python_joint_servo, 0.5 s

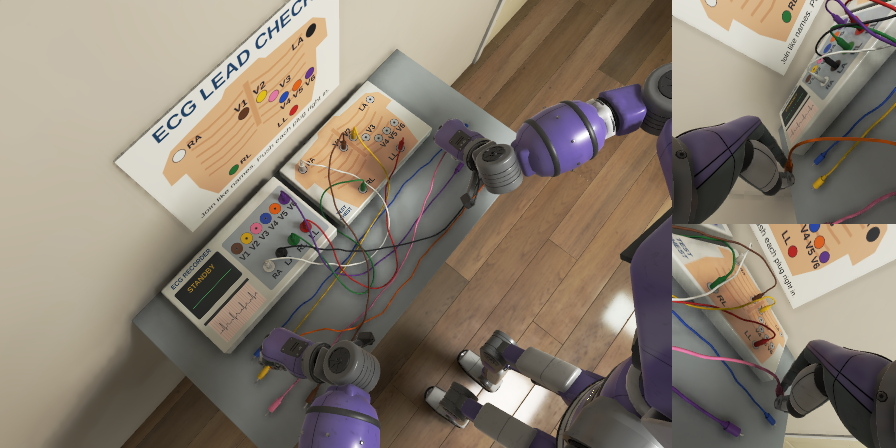R joints 110 55 -108 117 31 -83 68, 517 -276 111, 4 -46 -89, 100 -2 6, 0, tips 13 36 125, 16 58 125, 7 45 64, -10 43 57. L joints 109 64 -106 122 28 -82 66, 498 320 122, 5 47 -88, -99 -6 -8, 1, tips 15 -36 124, 16 -58 125, 7 -45 65, -10 -43 57. Torso joints 451. Base. Camera 401 243 1054, 20 -21 -96, -75 -66 -1
right.servo_j([1.926, 0.953, -1.880, 2.043, 0.535, -1.443, 1.189])
right.gripper.move(0.000)
right.move_thumb(0.013, 0.036, 0.125)
right.move_index(0.016, 0.058, 0.125)
right.move_middle(0.007, 0.045, 0.064)
right.move_ring(-0.010, 0.043, 0.057)
left.servo_j([1.905, 1.111, -1.844, 2.124, 0.484, -1.433, 1.149])
left.gripper.move(0.001)
left.move_thumb(0.015, -0.036, 0.124)
left.move_index(0.016, -0.058, 0.125)
left.move_middle(0.007, -0.045, 0.065)
left.move_ring(-0.010, -0.043, 0.057)
torso.move(0.451)
base.move(0.000, 0.000, 0.000)

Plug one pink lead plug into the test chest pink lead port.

right.servo_j([1.968, 0.980, -1.743, 1.838, 0.840, -1.109, 1.077])
right.move_thumb(0.014, 0.045, 0.122)
right.move_index(0.017, 0.050, 0.123)
right.move_middle(0.007, 0.044, 0.063)
left.servo_j([1.960, 0.971, -1.693, 1.880, 0.800, -1.210, 1.171])
left.gripper.move(0.000)
left.move_thumb(0.016, -0.043, 0.122)
left.move_index(0.017, -0.051, 0.123)
left.move_ring(-0.010, -0.042, 0.057)
torso.move(0.452)
